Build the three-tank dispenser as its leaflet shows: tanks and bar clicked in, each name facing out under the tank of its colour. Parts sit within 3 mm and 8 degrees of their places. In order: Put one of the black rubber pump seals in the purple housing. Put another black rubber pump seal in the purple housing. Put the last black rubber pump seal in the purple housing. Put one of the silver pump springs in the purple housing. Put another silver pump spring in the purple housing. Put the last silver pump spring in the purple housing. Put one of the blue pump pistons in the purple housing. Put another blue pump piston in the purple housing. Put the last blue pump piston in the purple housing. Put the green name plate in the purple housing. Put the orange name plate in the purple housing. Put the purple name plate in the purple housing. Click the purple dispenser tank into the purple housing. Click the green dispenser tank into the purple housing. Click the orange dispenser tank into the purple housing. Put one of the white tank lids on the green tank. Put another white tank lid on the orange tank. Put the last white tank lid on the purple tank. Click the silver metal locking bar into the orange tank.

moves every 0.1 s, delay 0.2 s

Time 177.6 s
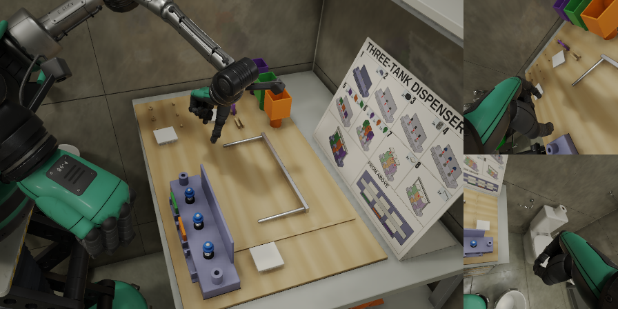C542 R463601325500600501595500469000t515537623i517548625m507544568r490541561l478540555e427588255 L488650438477597491531499405037t515489624i515418626m506457574r490460566l479461559e441574463

L513503556501500500500
L514502556
L514502556e497507509
L514504555e498508507
L513506554e500516509
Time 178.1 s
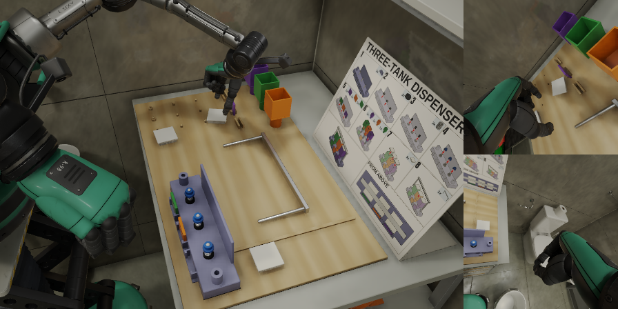C542 R463601325500600501595500469000t515537623i517548625m507544568r490541561l478540555e427588255 L495651466476597491531499405037t515489624i515418626m506457574r490460566l479461559e437579472

L511513547e502522509
Re500500500 L509523537e504526507
L506529523e506523503
L503529510e506519501
L502520502
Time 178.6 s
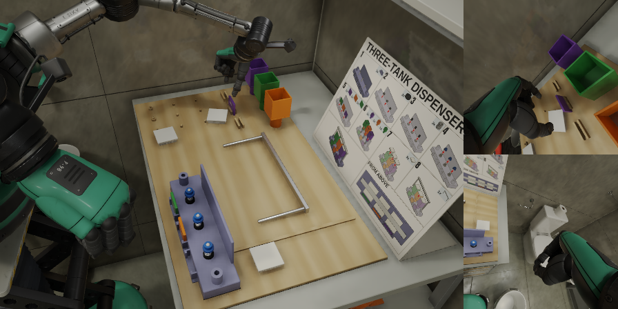C542 R463601325500600501595500469000t515537623i517548625m507544568r490541561l478540555e427588255 L501656491476597491531499405037t515489624i515418626m506457574r490460566l479461559e437587476

Rt500502499 L501509499
hold
hold
hold
L500505499
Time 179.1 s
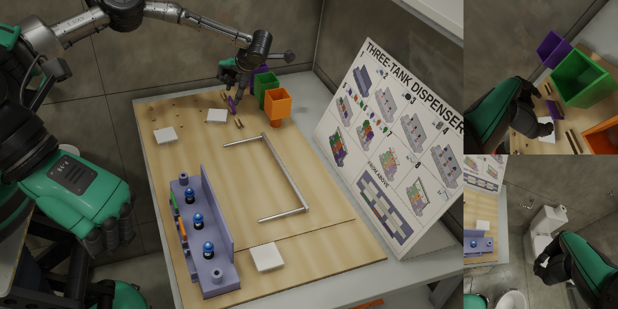C542 R463601325500600501595500469000t515537623i517548625m507544568r490541561l478540555e427588255 L501665494477597492530499405037t515489624i515418626m506457574r490460566l479461559e439592476

L500509499
L499512499500501500500
L499511500
L499511500
L500509500
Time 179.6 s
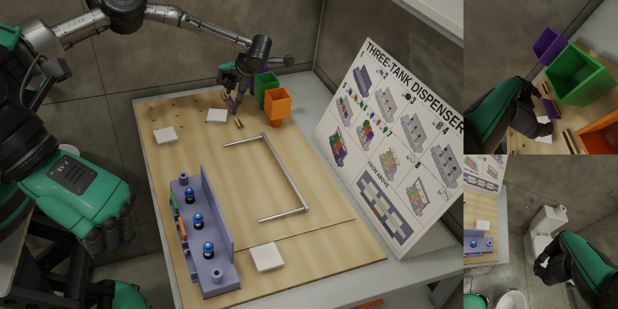C542 R463601325500600501595500469000t515537623i517548625m507544568r490541561l478540555e427588255 L501668493477597492530499405037t515489624i515418626m506457574r490460566l479461559e439593476

L500506500
Rt501503499
L500500500
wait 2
Lt500495500i500505500
hold
Li500505500
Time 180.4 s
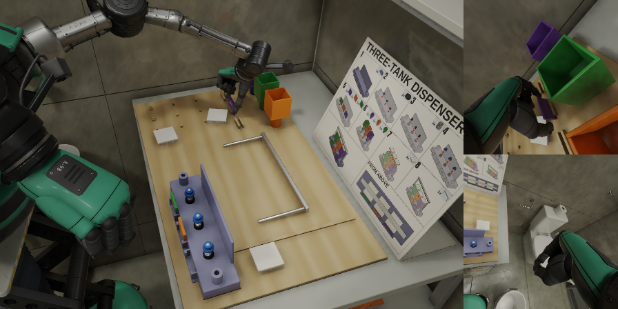C542 R463601325500600501595500469000t515537622i517548625m507544568r490541561l478540555e427588255 L501671494477597492530499405037t515489624i515418626m506457574r490460566l479461559e440595476

Lt500496500i500505500
Lt500501500i500501500
Lt500497500i501504500
Lt500492499i501508499m500500497r500499498l500499498
Lt501489498i501511498r500500497l501500497
L500495500t501489499m500500497l501500497
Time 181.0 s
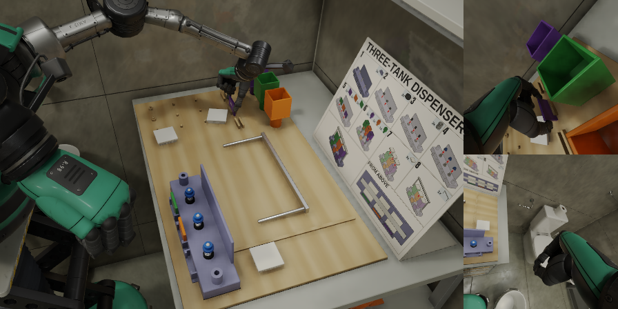C542 R463601325500600501595500469000t515537622i517548625m507544568r490541561l478540555e427588255 L501671494477597492530499405030t515486624i515423626m506457574r490460566l479461559e440595476

L500487500t501488498i501512498m500500497r500500497l501500497
L499476498m500500497r500500497
L498467495m500500497l500500498
L497462485m500500497r500500497l500500498
L495465470
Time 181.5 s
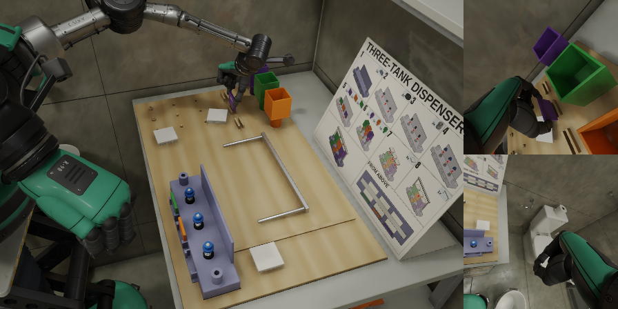C542 R463601325500600501595500469000t515537622i517548625m507544568r490541561l478540555e427588255 L501665493477597492530499404029t515484624i515424625m506457569r490460561l479461555e439593477

L493473456m500500497r500499497l500499498
L492483449
L492489446
L492492445499499500500m500499498r500499499l500499499e507492488
L491492445e509491485
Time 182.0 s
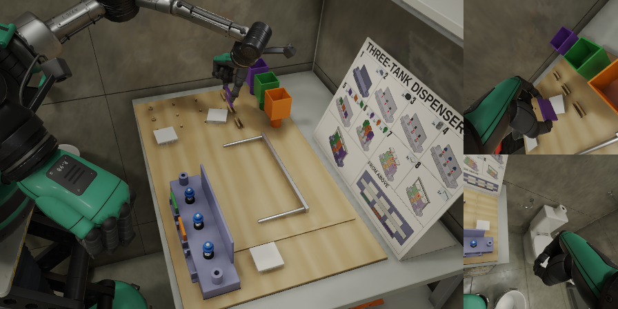C542 R463601325500600501595500469000t515537622i517548625m507544568r490541561l478540555e427588255 L498652475477597493529500404029t515484624i515424625m506457565r490459558l479460552e437586477

Rt500503500 L491491444e511490481
L490492444m500499499r499499499l500499499e512488477
L491492444e511487475
L491492445e510483471
L491492445e510484468
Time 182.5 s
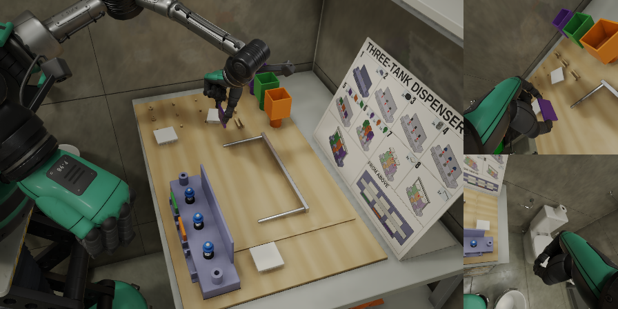C542 R463601325500600501595500469000t515537623i517549625m507544568r490541561l478540555e427588255 L494647448477597492530500405029t515484624i515424625m506455563r490458556l478458551e441581469

L491491445e510484464
L491492444e508485462
L491492444e508490463
L491491445e507495466
L491491446e508500466
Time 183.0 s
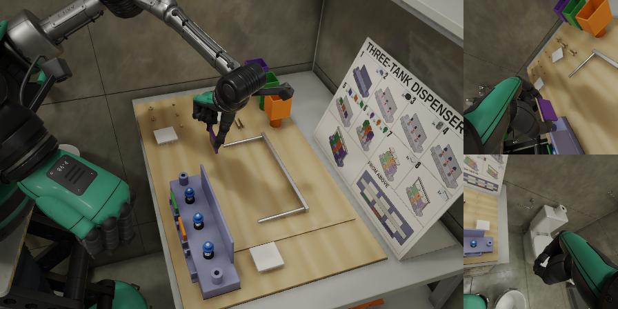C542 R463601325500600501595500469000t515537623i517549625m507544568r490541561l478540555e427588255 L489643420477597492531500405030t515484624i515424625m506455563r490458556l478458551e446573452

L491492446e507502464
L491492445e505502462
L490493445e505507463
L491494447e504509462
L491500448e500508459
